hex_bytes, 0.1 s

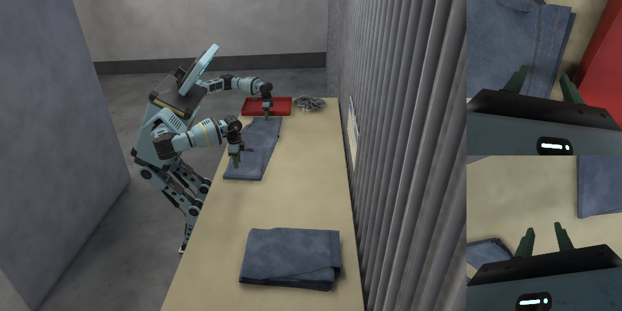R -75 918 1360, 1 100 0, 21 0 98, 40. L 129 1098 2174, -2 100 -5, 24 5 97, 66. Base. Camera 1127, -6 54 84, 99 10 0

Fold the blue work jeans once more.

800800800800800800A25800800800800800800673800800800
